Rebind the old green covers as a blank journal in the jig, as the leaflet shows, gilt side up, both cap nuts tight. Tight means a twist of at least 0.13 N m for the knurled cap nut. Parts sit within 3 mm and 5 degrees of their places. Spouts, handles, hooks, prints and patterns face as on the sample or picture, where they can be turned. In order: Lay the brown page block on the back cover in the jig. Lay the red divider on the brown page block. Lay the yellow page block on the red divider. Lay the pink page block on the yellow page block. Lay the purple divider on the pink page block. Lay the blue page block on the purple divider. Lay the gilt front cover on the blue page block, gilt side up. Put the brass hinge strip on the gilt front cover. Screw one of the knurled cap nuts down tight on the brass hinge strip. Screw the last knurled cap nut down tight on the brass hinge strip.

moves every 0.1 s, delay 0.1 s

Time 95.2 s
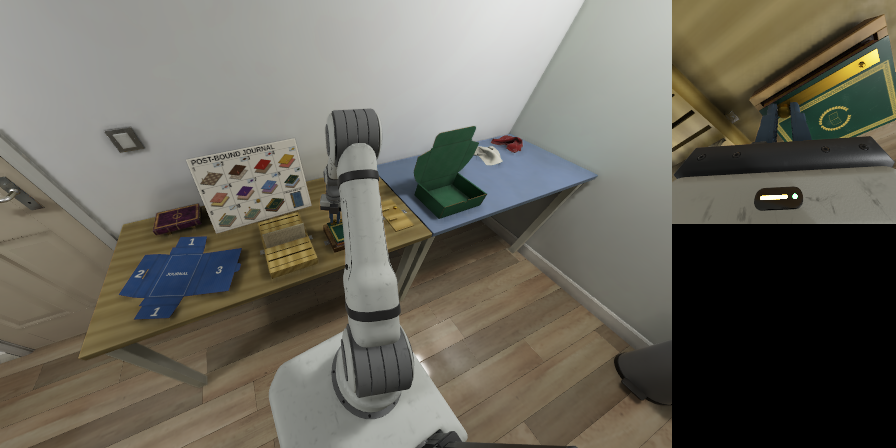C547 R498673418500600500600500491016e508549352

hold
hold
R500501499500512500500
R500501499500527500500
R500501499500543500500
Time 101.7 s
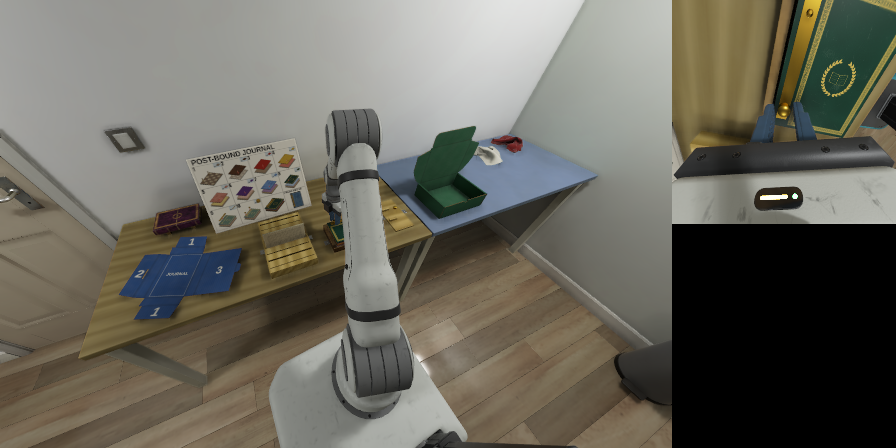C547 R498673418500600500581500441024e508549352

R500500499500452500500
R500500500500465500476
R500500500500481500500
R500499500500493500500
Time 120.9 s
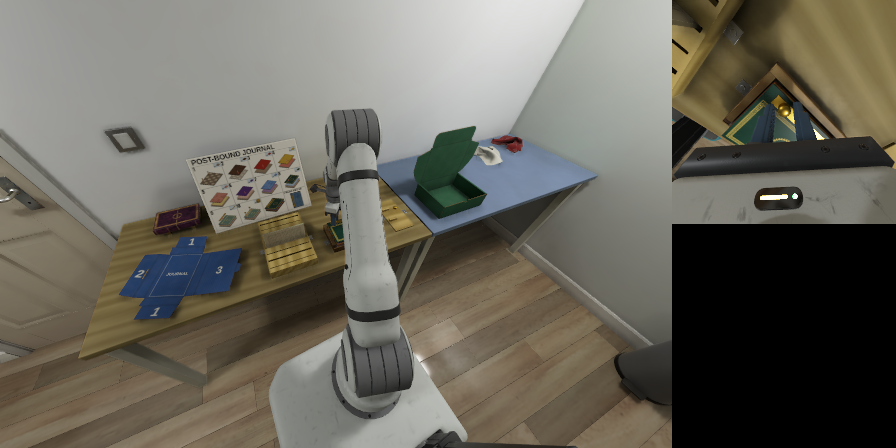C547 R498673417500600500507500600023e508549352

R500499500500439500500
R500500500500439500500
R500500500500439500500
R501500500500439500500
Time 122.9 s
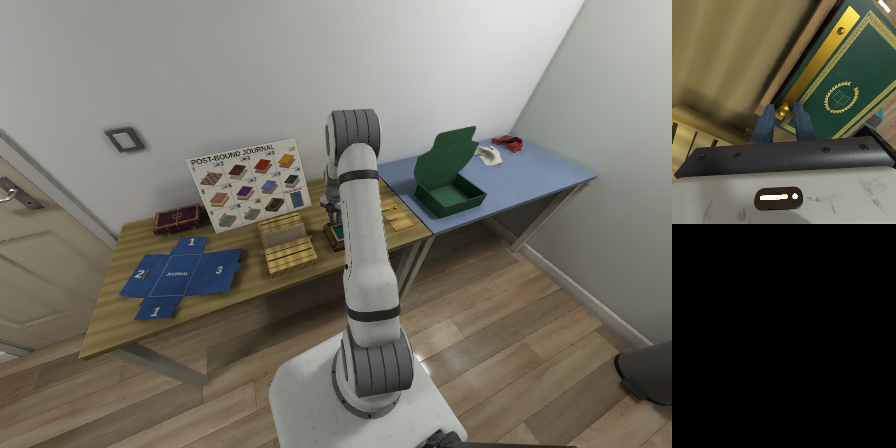C547 R498673418500600500595500467023e508549352

R500500499500473500476
R500500500500488500500
hold
hold
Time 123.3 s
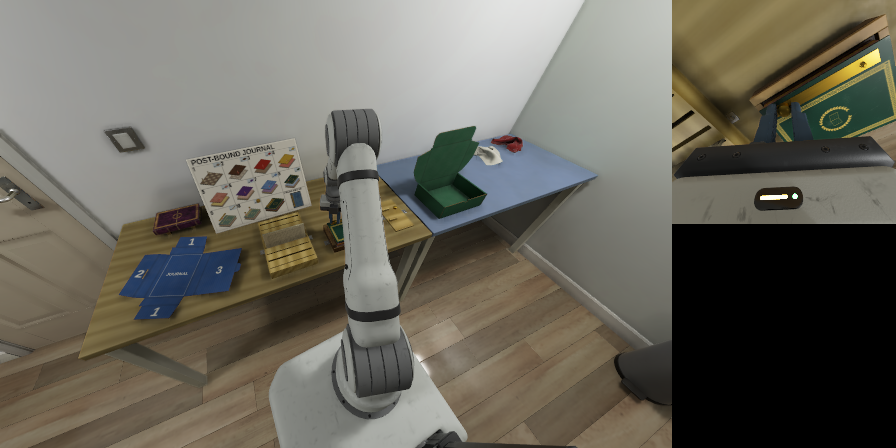C547 R498673418500600500600500491016e508549352

hold
hold
R500500500500506500500
R500500499500518500500
R500500499500533500500
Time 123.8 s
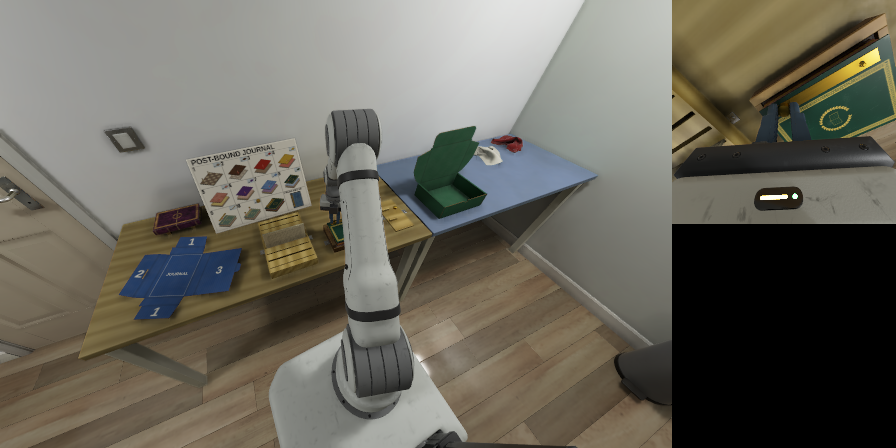C547 R498673418500600500599500485015e508549352

R500500500500546500500
R500500500500554500500
R500500500500557500500
R500500500500558500500
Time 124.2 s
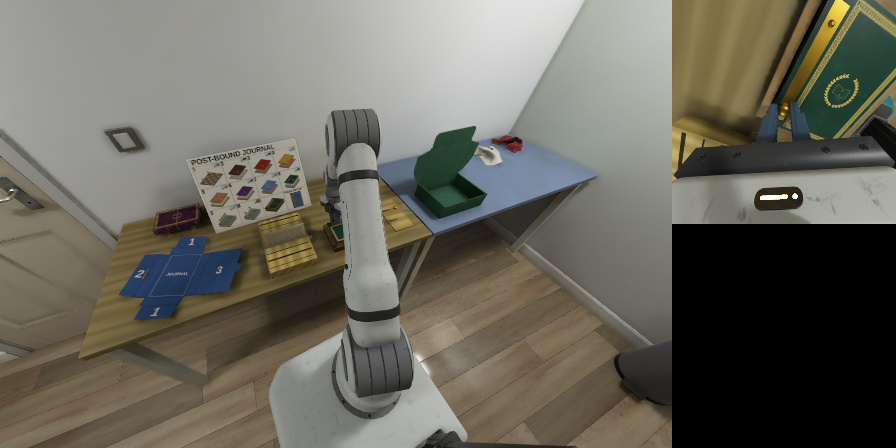C547 R498673418500600500566500425015e508549352

R500500500500558500500
R500500500500558500500
R500500500500558500500
R500500499500558500500
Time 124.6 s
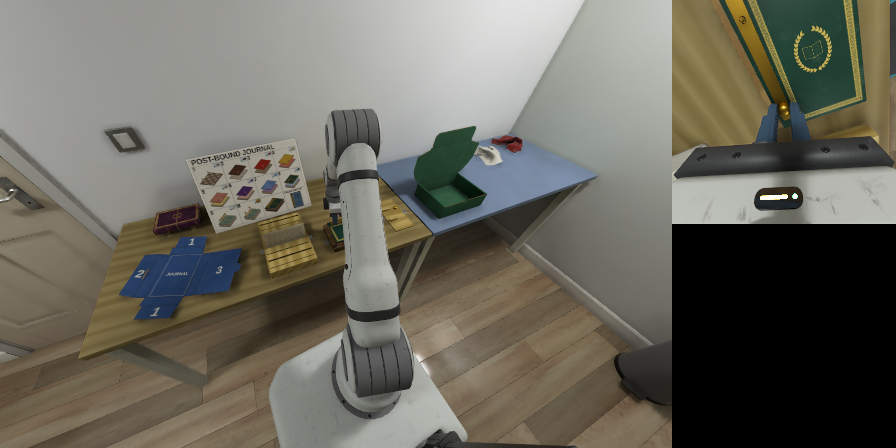C547 R498673418500600500497500400015e508549352

R500500499500558500500
R500500500500558500500
R500500500500558500500
R500500500500558500500
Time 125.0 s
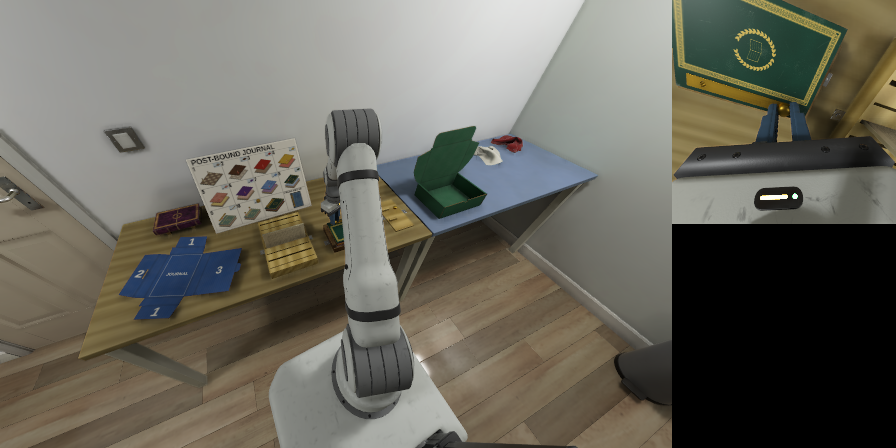C547 R498673418500600500417500445015e508549352

R500500500500558500500
R500500500500558500500
R500500500500558500500
R500500500500558500500
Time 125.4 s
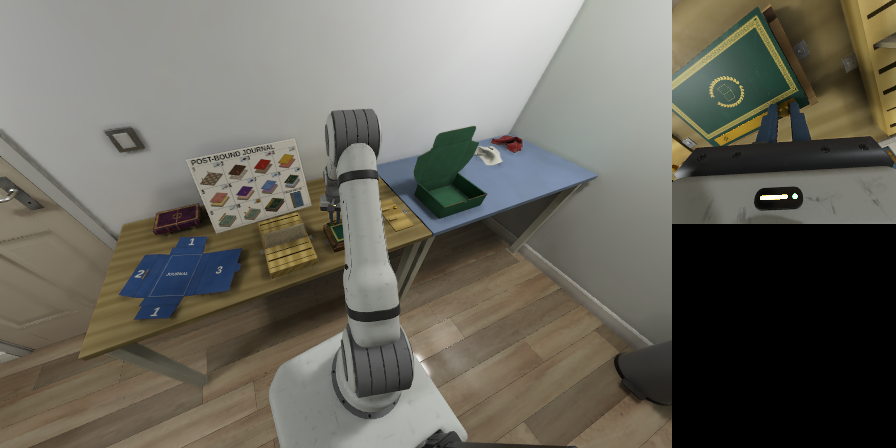C547 R498673418500600500404500527015e508549352

R500500500500558500500
R500500500500558500500
R500500500500558500500
R500500500500558500500
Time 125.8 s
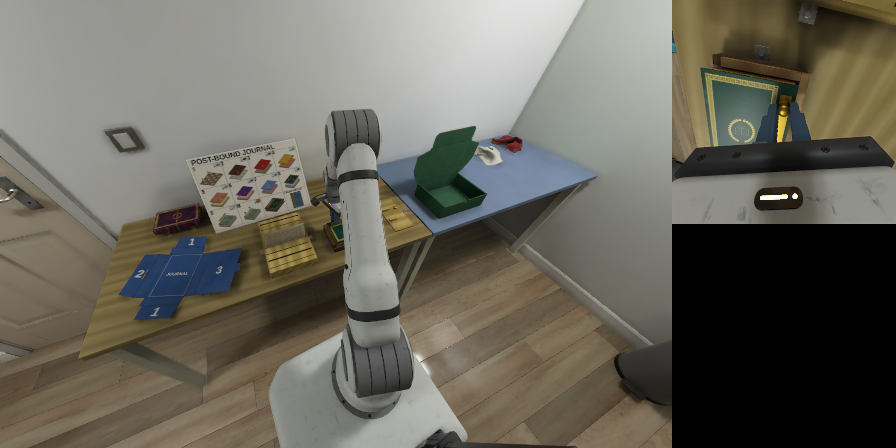C547 R498673418500600500457500590015e508549352

R500500500500558500500
R500500500501559500500
R500500500501559500500
R500500500500552500500
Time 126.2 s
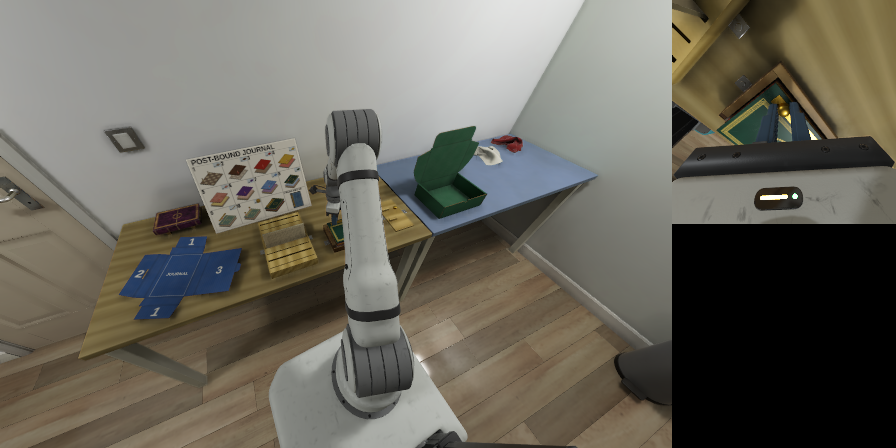C547 R498673418500600500540500592015e508549352

R500499499500540500500
R500499499500526500500
R500499499500512500500
hold
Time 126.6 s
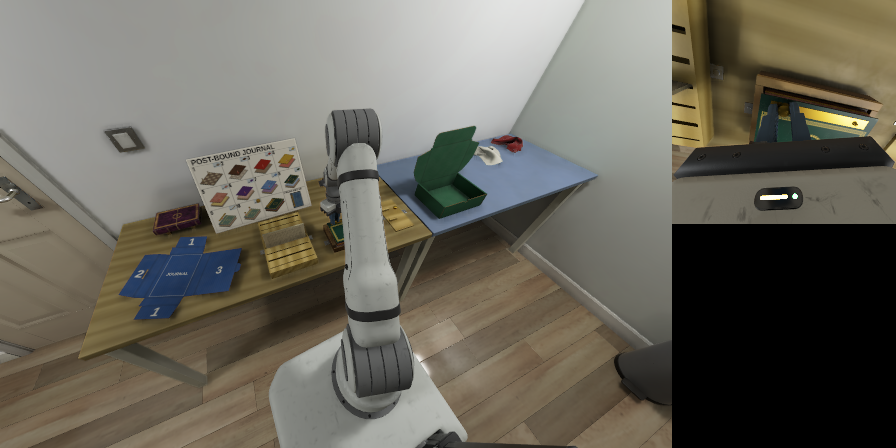C547 R498673417500600500580500561015e508549352

hold
R500499500500501500510
R500499500500500500509
R500500500500500500500
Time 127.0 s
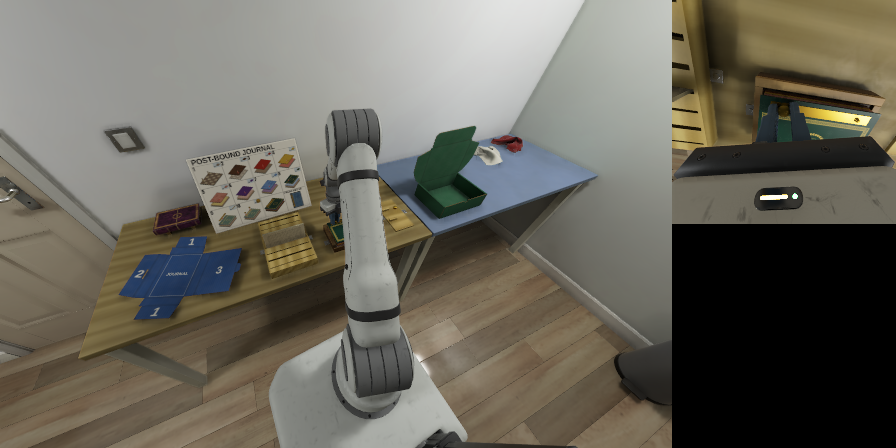C547 R498673418500600500580500559023e508549352

hold
R500500500500498500500
R500499500500488500500
R500499499500476500500
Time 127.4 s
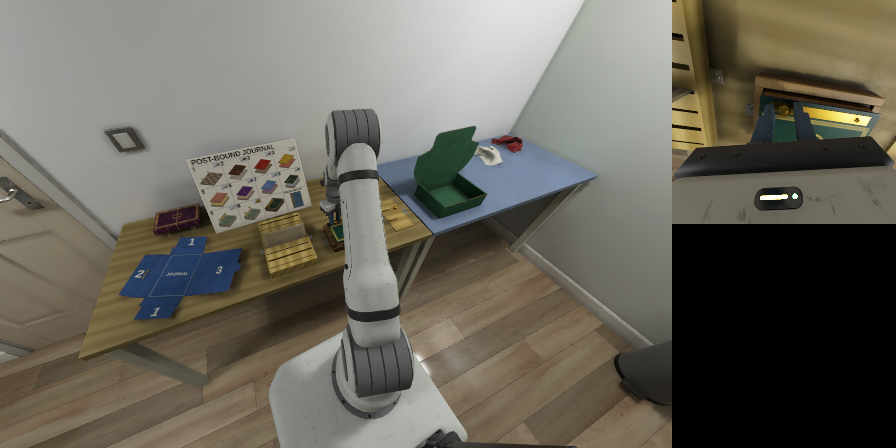C547 R498673418500600500578500562024e508549352

R500500500500461500500
R500500500500449500500
R500500500500443500500
R501500500500442500500
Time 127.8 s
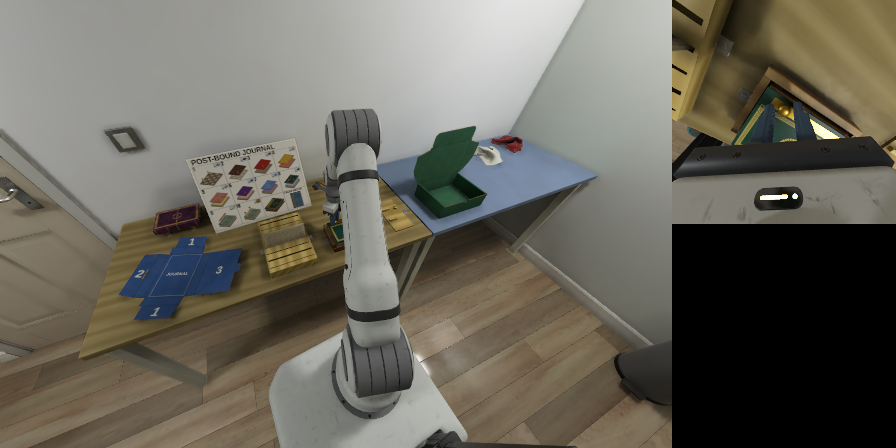C547 R498673417500600500528500596024e508549352

R501500500500442500500
R500500500500442500500
R500500499500442500500
R500499499500443500500
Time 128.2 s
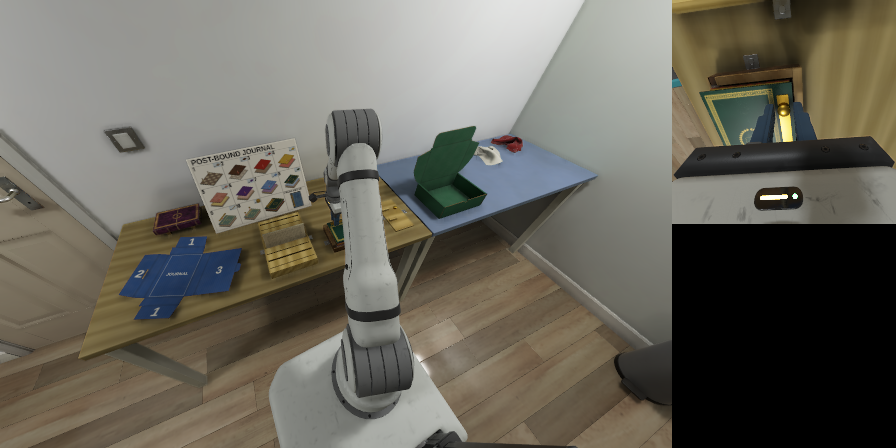C547 R498673418500600500455500589024e508549352

R500499500500443500500
R500500500500444500500
R500500500500454500500
R500500500500467500476
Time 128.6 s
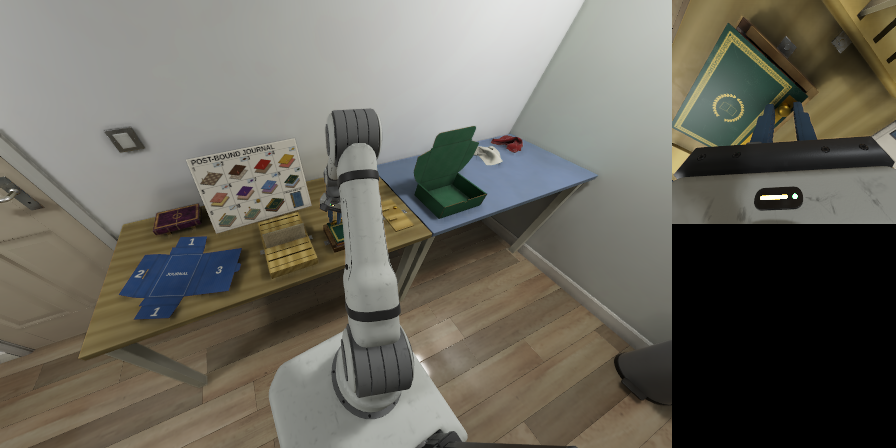C547 R498673417500600500403500526024e508549352

R500500500500482500500
R500500500
hold
R500500500500502500500
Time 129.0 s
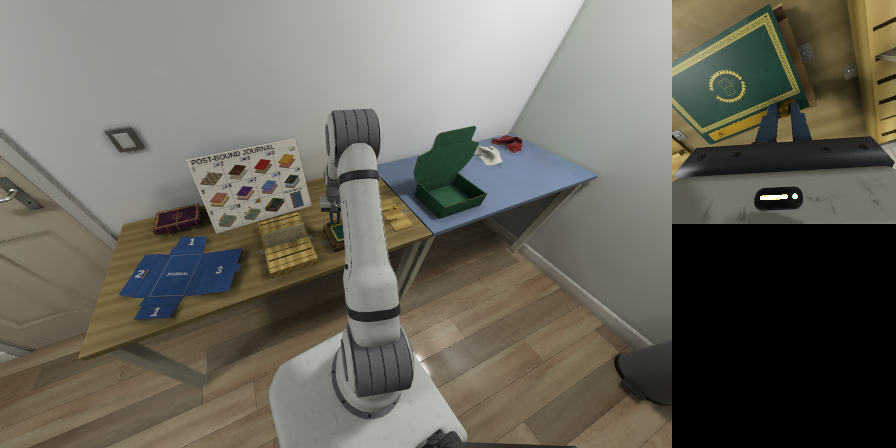C547 R498673417500600500400500495015e508549352

R500500500500512500500
R500500500500526500500
R500500500500542500500
R500499500500554500500
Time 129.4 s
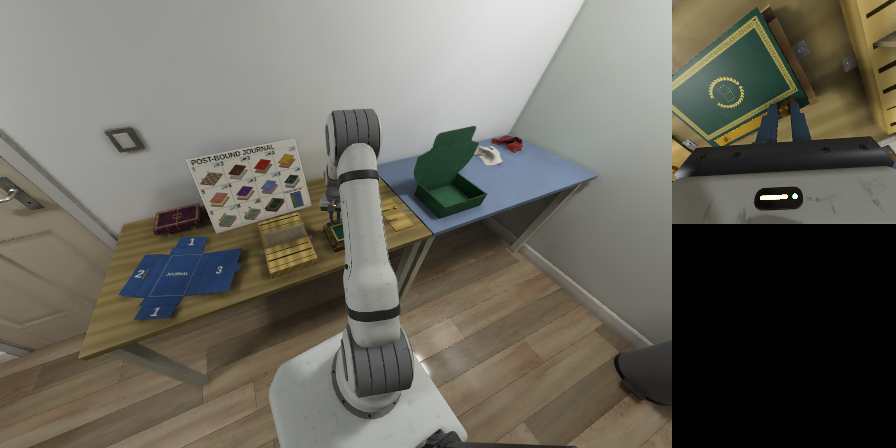C547 R498673418500600500402500521015e508549352

R500499500500559500500
R500499499500561500500
R500500499500561500500
R501499499500559500500
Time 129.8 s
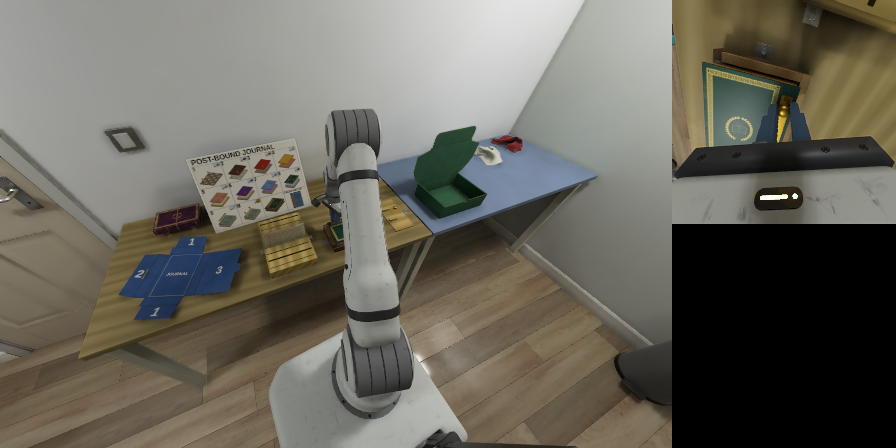C547 R498673418500600500442500582015e508549352

R501499499500549500500
R501499499500536500500
R501500499500520500500
hold
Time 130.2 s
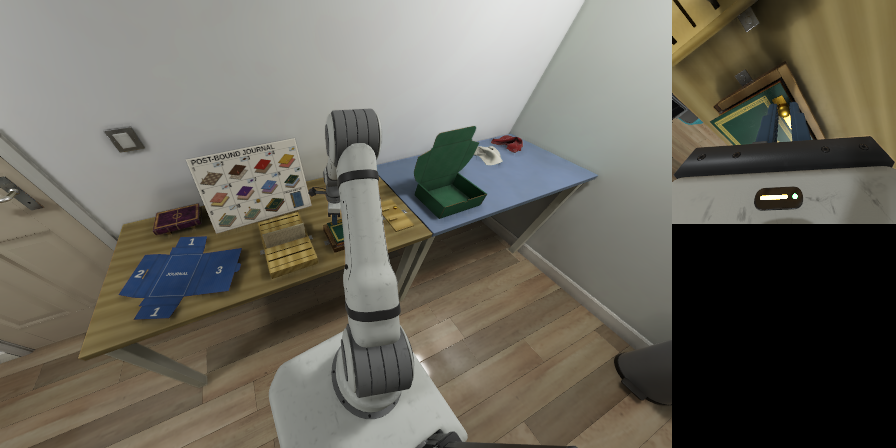C547 R498673418500600501513499599015e508549352

hold
R501499499499512500500
R501499499499526500500
R501499499500541500500
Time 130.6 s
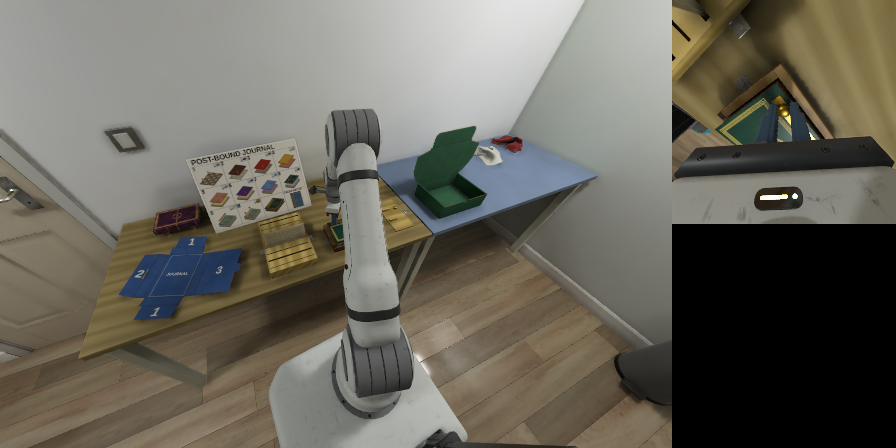C547 R498673418500600500526500596015e508549352

R501499499500549500500
R501499499500545500500
R500500499500534500500
R500500499500519500500
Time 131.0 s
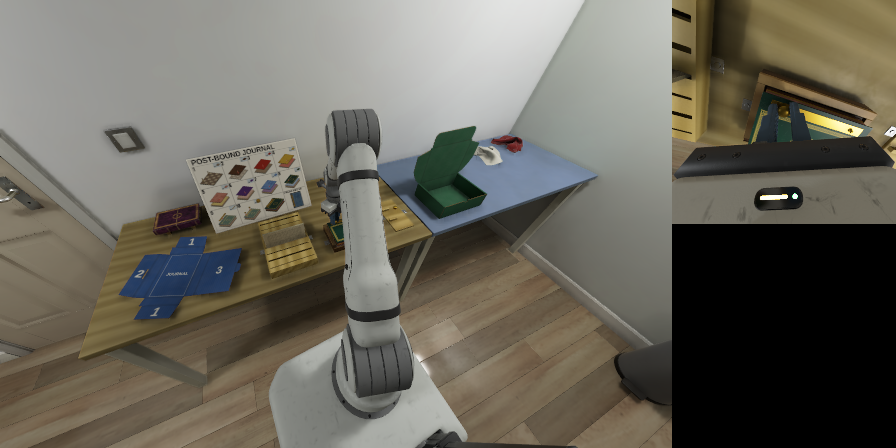C547 R498673418500600500574500568015e508549352

hold
hold
R500499499499501500512
hold
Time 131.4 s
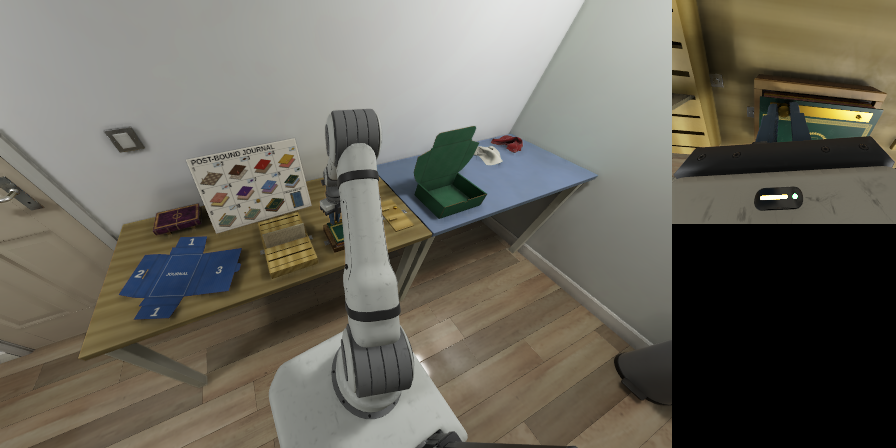C547 R498673418500600500584500555015e508549352

hold
hold
R501499500500500500505
R501497500
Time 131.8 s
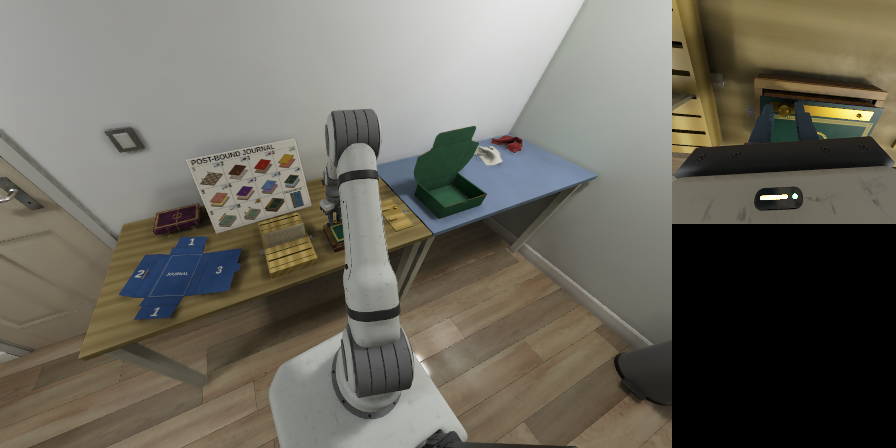C547 R498673417500600500584500554031e508549352

R502493500501499500500
R508488504501494500500
R517484509500488500500
R530485515499481500500
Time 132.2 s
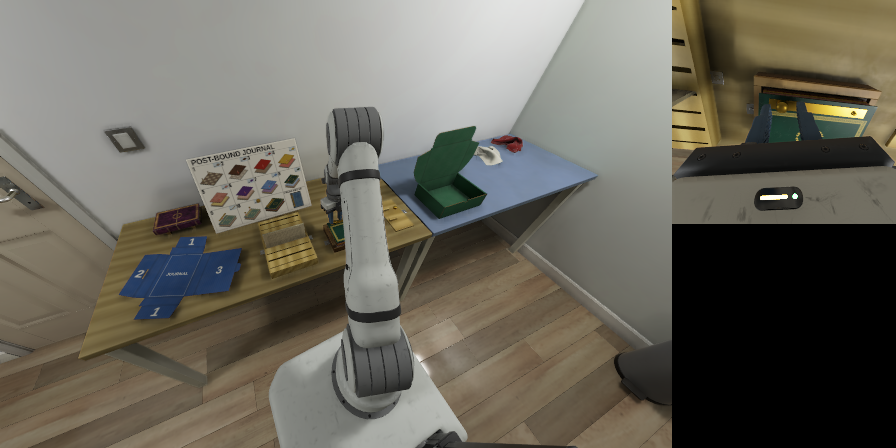C547 R501669419500600501580499559032e510547351

R540488520500476500500
R546493523500475500500
R548497525500476500500
R549500525500477500500
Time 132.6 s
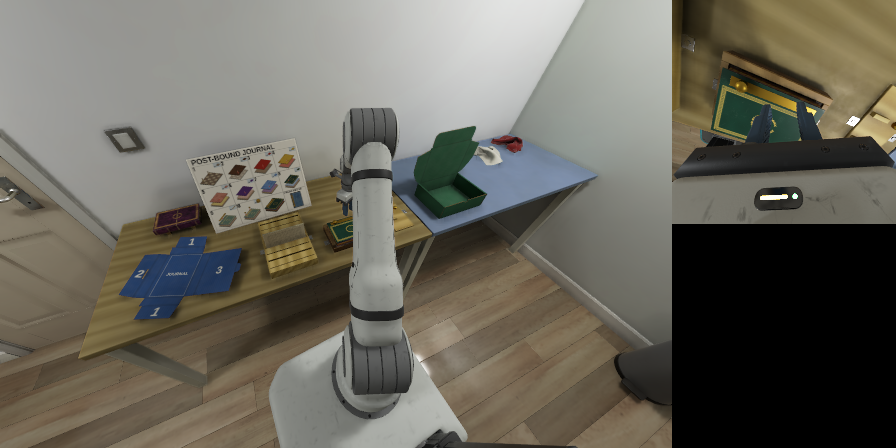C547 R515665426500600500560500580032e517549353

R549502525500478500500
R549504524500478500500
R548506524501478500500
R548509524501478500500
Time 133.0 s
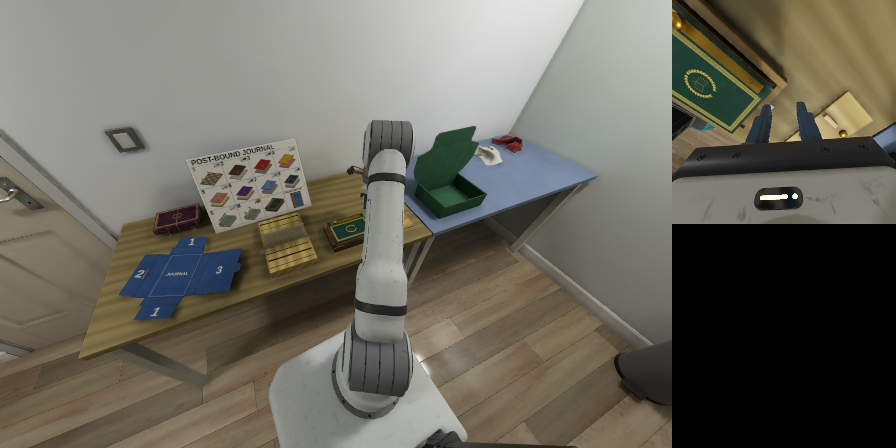C547 R539666438500600499526501597032e531560360

R548511524500478499500
R547515524500477499500
R545519523501475500500
R540524520501475500500
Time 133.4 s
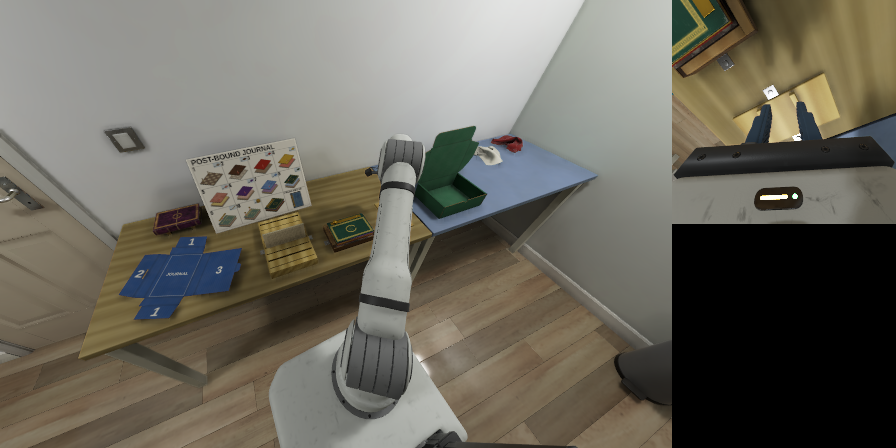C547 R559672448500600500493500600032e541577367

R533526517501478500500
R521523512500485499500
R512517506500491499500
R505509502
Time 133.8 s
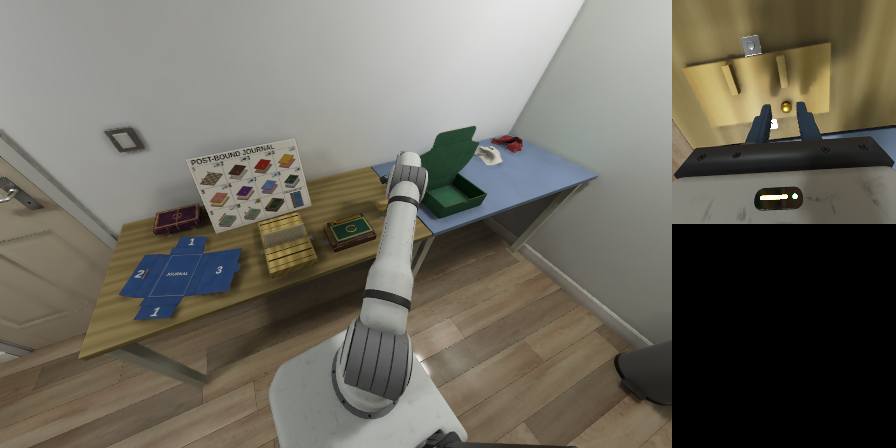C547 R571682455500600499465501594032e547593371

hold
hold
hold
R500502501
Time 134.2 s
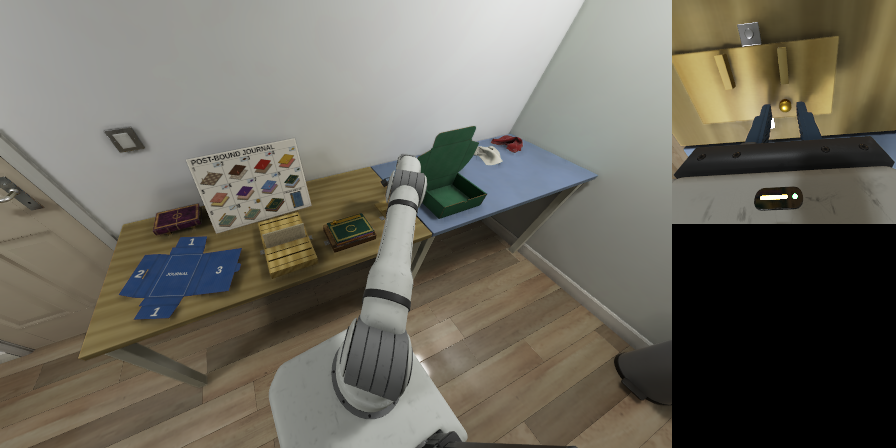C547 R572683455500600500464500593032e547594371

R500505501
R499508501
R499508501
R500507500
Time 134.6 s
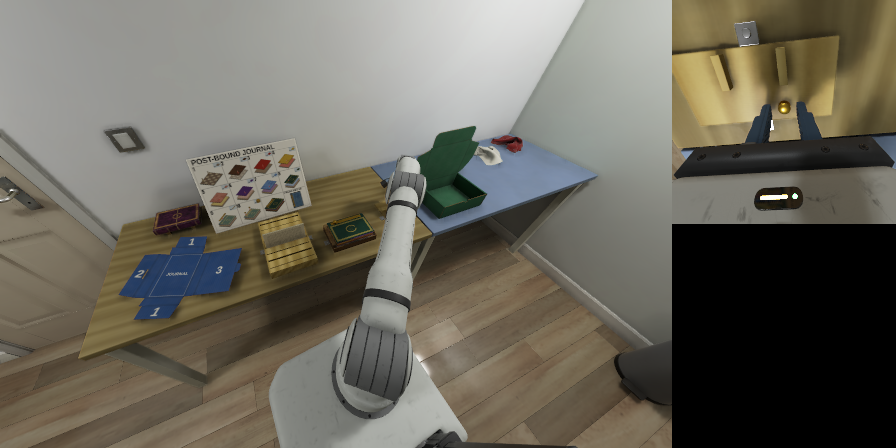C547 R572685455500600500464500593032e547596371

R500505500500500500468
hold
hold
hold
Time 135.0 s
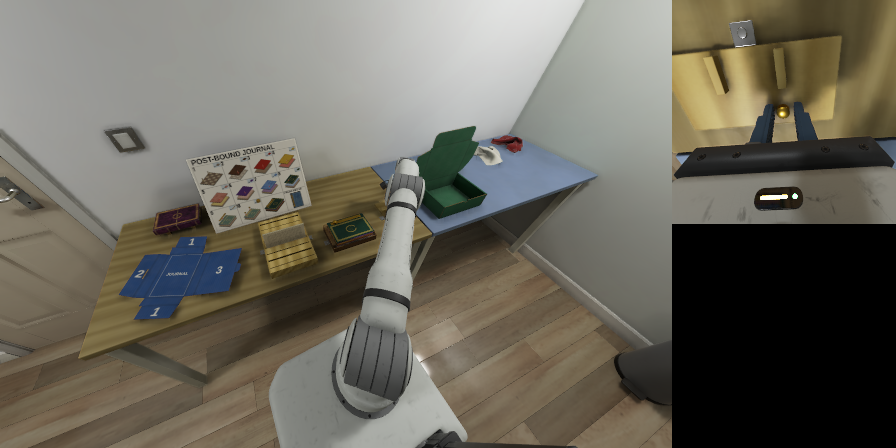C547 R572687456500600500464500593017e547597372

hold
hold
R500500499
R500497499
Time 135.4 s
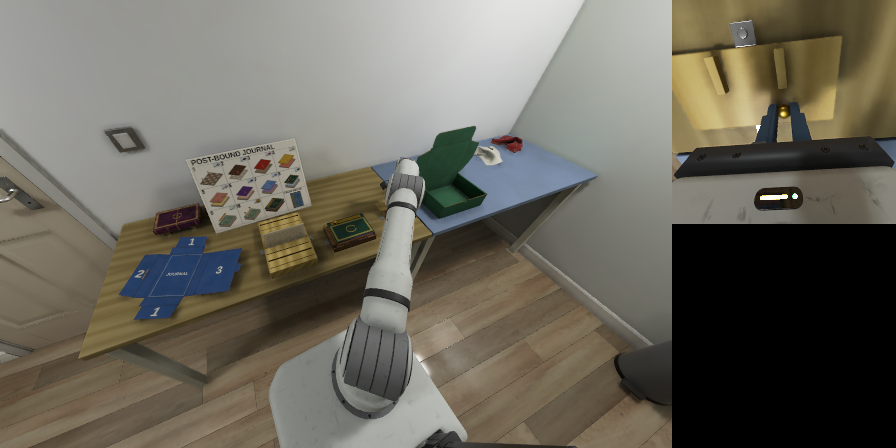C547 R572687455500600500464500593015e547597372

R500492500500499500500
R499482500501492500500
R497476498500483500500
R494474496500470500500
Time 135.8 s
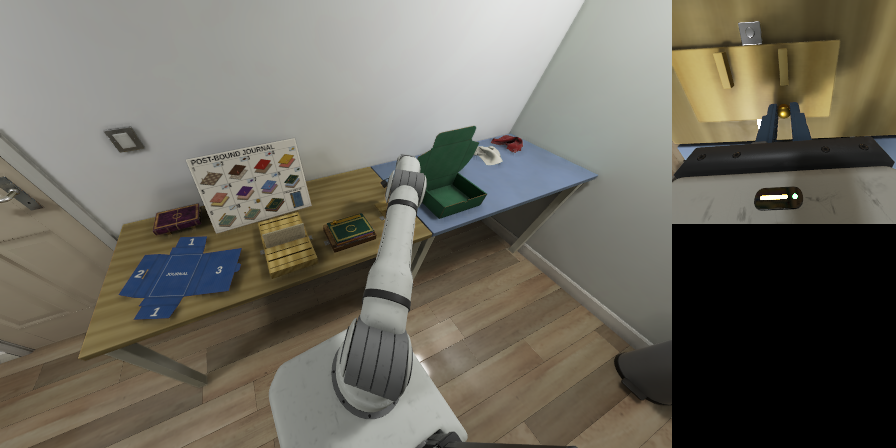C547 R571681455500600500453500588015e546592371

R491477495500458500500
R488479493500451500500
R485483491499448500500
R483486489499447500500
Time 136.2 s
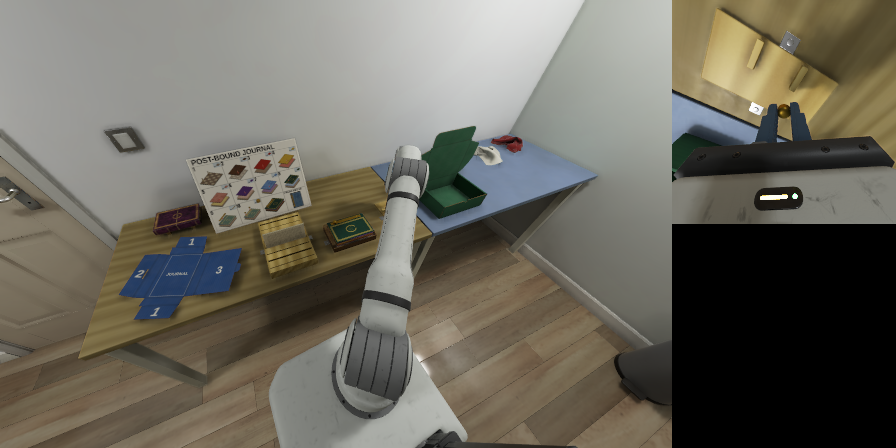C547 R566672452500600500408500538015e544581368

R481487488500447500500
R479488486500446501500
R476490485500446500500
R475493485500447500500
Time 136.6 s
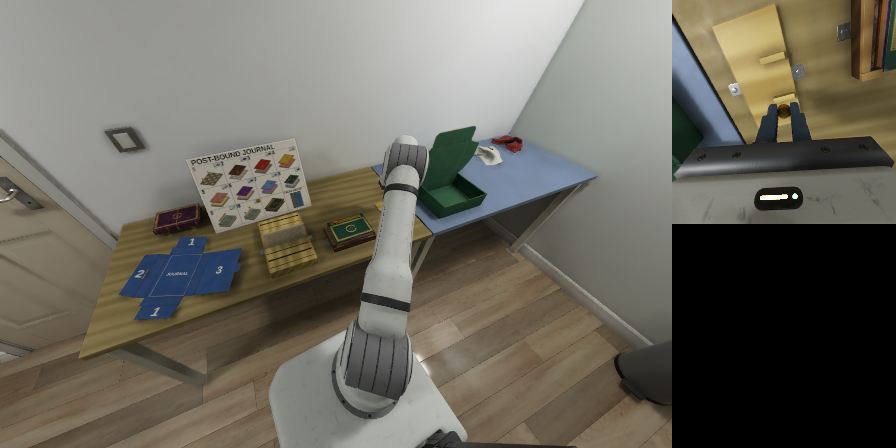C547 R557668446500600500408500461015e539570364

R474494484500447500500
R474496483500446500500
R473497483500446500500
R472498483499446500500
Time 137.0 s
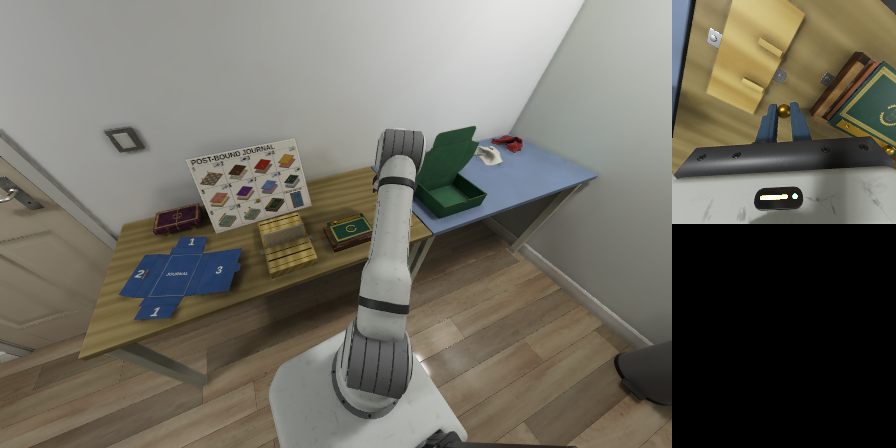C547 R546666439500600500463501407015e533560360

R473500483499447500500
R473502484500447500500
R474503483500446501500
R475503484500446501500
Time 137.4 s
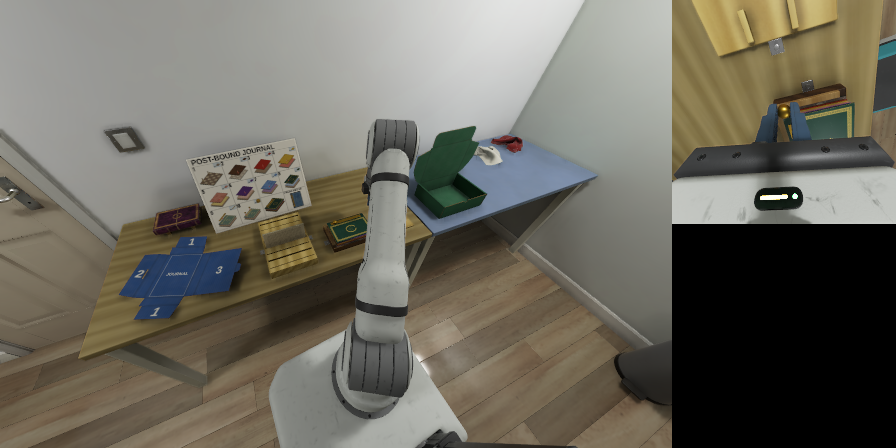C547 R535666432500600500540500409015e527554357

R476505485500447500500
R477507486500451500500
R478508486500457500500
R483507489500469501500
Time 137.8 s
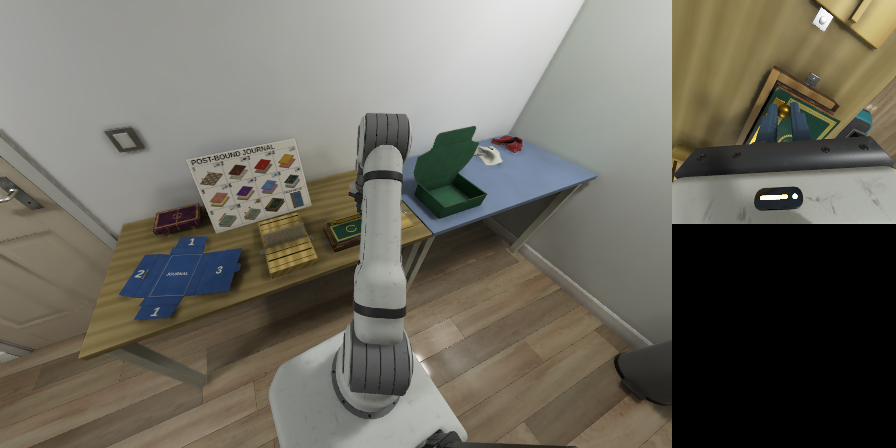C547 R525669426500600500591500458015e522551354

R489505493500481501500
R494503497500491500500
hold
hold
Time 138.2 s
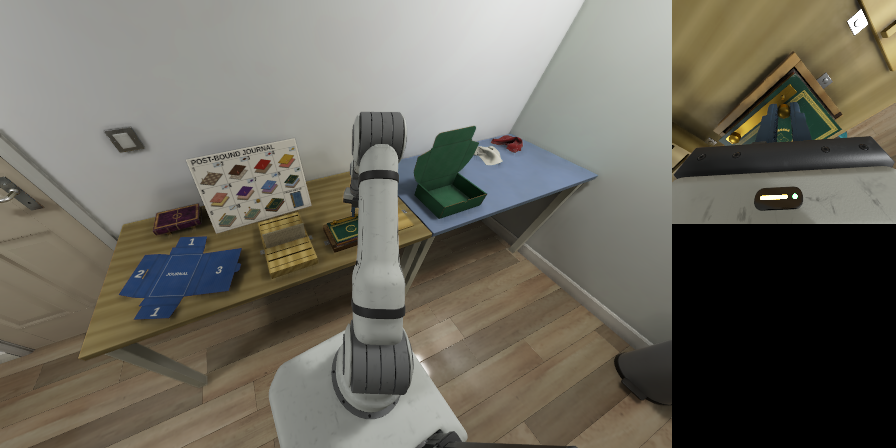C547 R521671424500600500597500475015e520551354

R501499500
hold
hold
R501500502
R501501504
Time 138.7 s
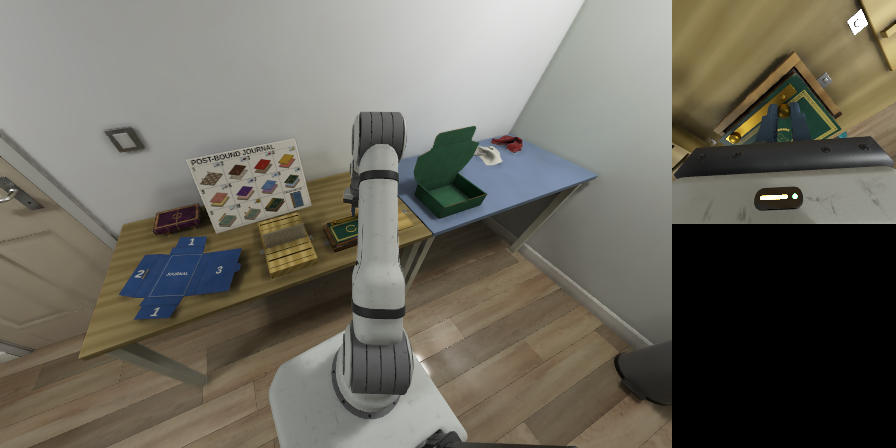C547 R522671424500600500597500475015e520551354

R502502506
R502503507
R501503506
R500503503
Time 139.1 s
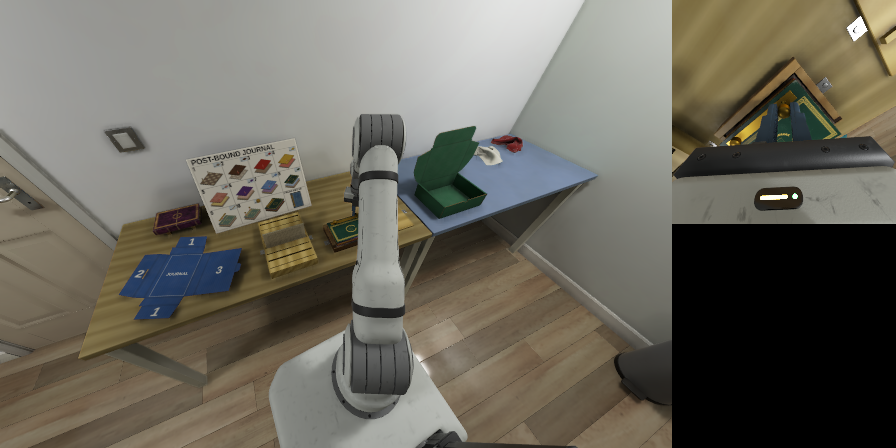C547 R522672427500600500597500475015e521553356

R500503501
R500503500
R500503500
R500502500
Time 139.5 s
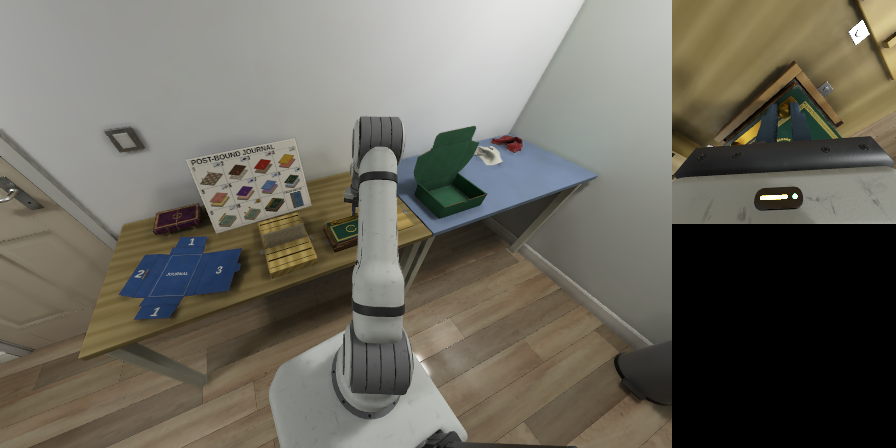C547 R522673427500600500597500475015e521554357

hold
hold
R500502500500512500500
R500502500500527500500
R501502500500543500500
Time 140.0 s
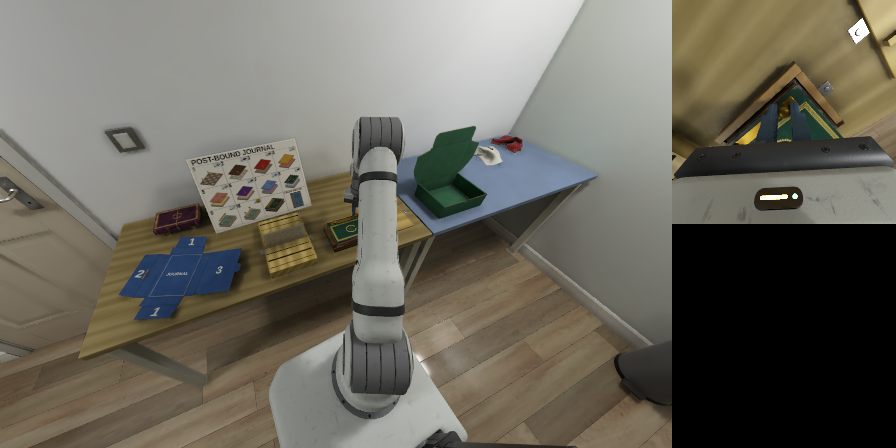C547 R522673428500600500593500463015e521554357

R501501499500554500500
R500501499500560500500
R500501499500561500500
R500501499500562500500
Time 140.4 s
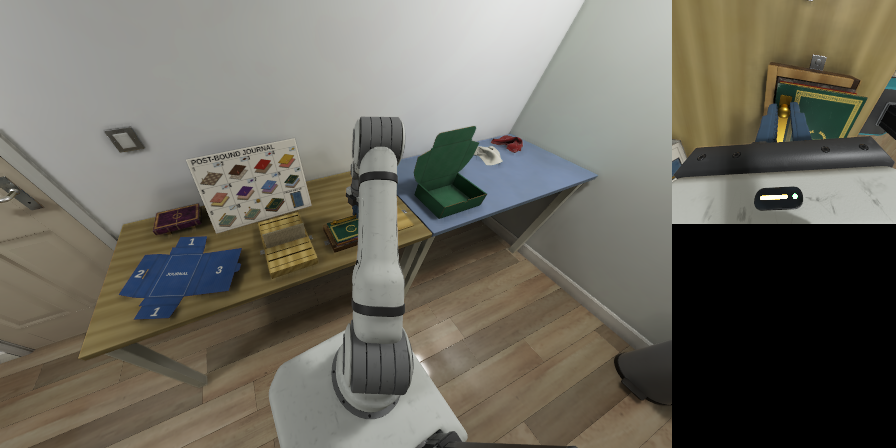C547 R522673427500600500540500408015e521554357

R500501499500562500500
R500501499500561500500
R500501499500561500500
R500501499500562500500
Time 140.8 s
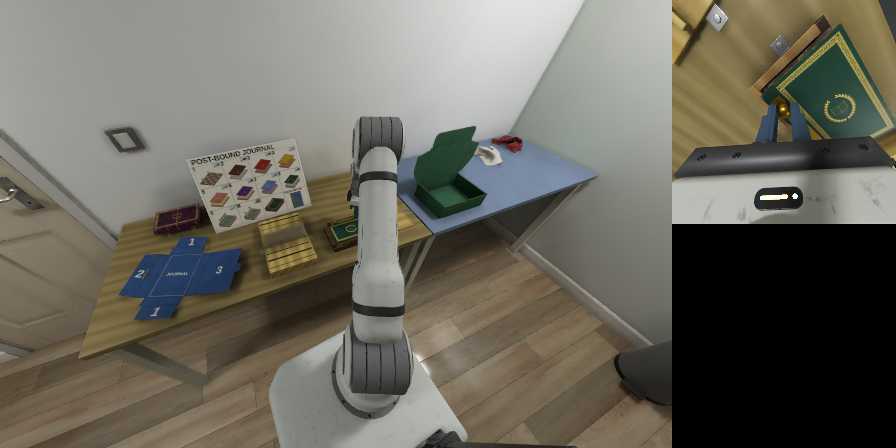C547 R522673427500600500453500412015e521554357

R500501499500562500500
R500501499500561500500
R500501499500561500500
R500501499500562500500
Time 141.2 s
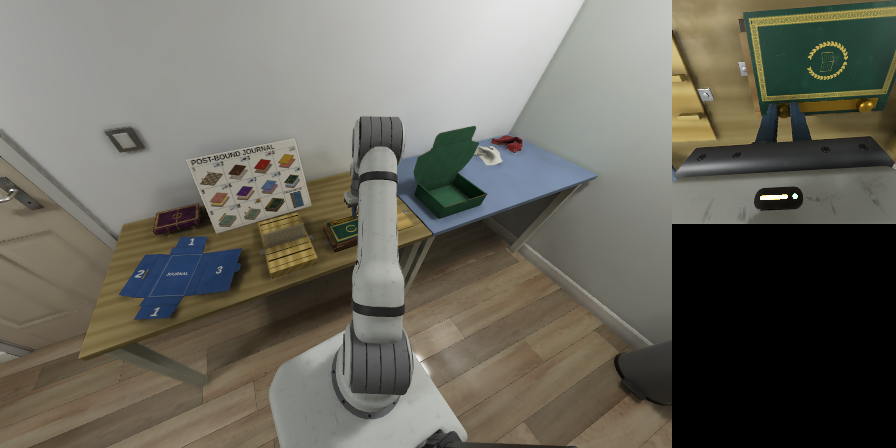C547 R522673427500600500402500481015e521554357

R500501500500562500500
R500500500500561500500
R500500500500561500500
R500500500500561501500
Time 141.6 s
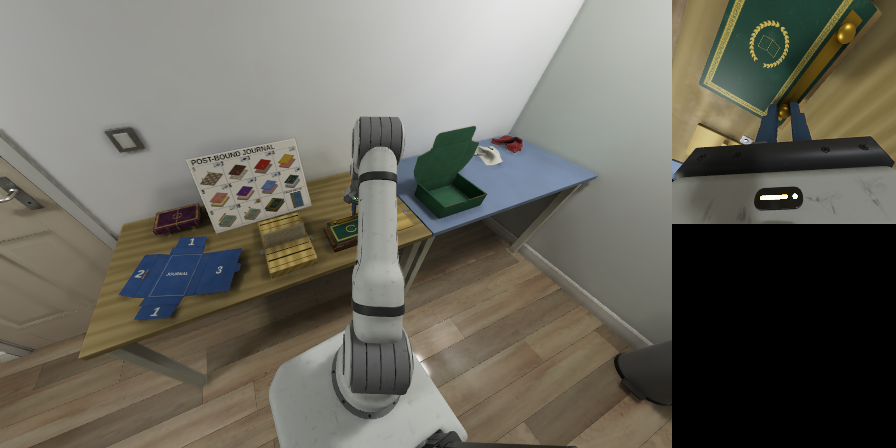C547 R522673427500600500424500566015e520554357

R500500500500561501500
R500500500500561500500
R500500500500561500500
R500500500500561500500
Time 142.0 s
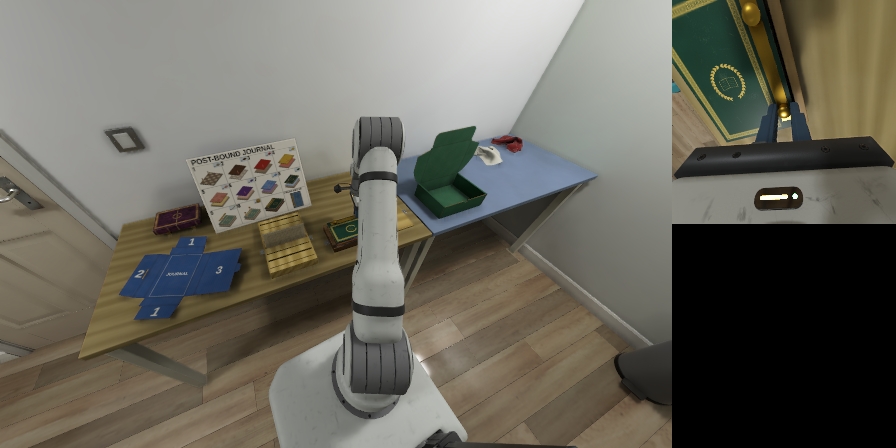C547 R522673427500600500504500600015e521554357

R500500500500561500500
R500500500500560500500
R500500500500558500500
R500500500500549500500
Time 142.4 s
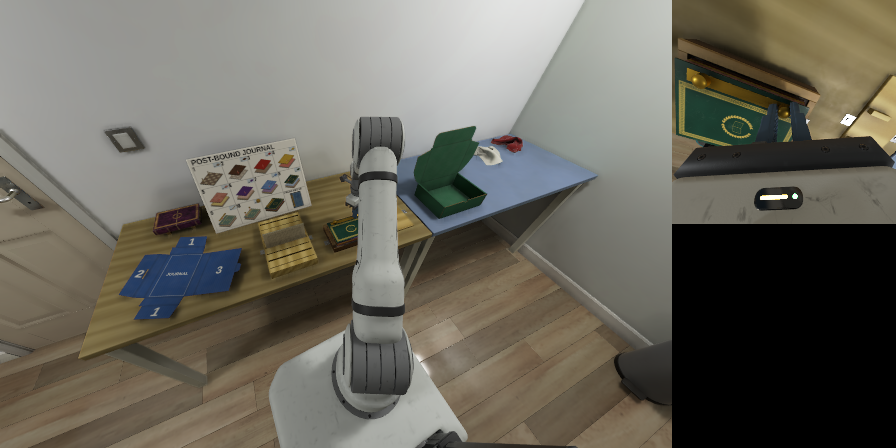C547 R522673427500600500580500560015e520554357

R500500500500536500500
R500500500500519500500
hold
hold
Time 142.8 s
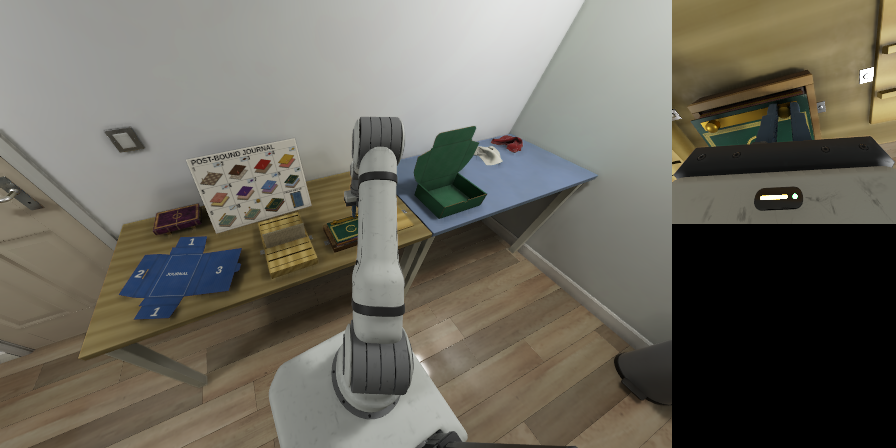C547 R522673427500600500598500520015e520554357

R500500500500500500510
R500500500500500500508
hold
hold
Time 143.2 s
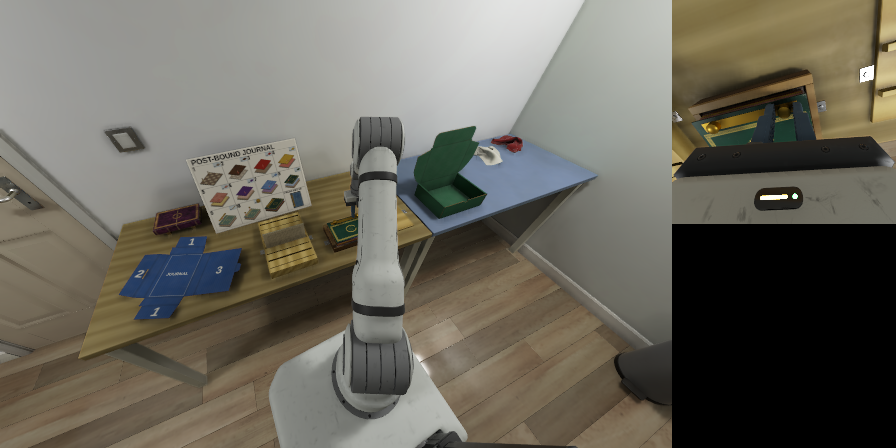C547 R522673427500600500598500520023e520554357

R500499500500498500500
R500499500500488500500
R500499500500475500500
R500500499500458500500
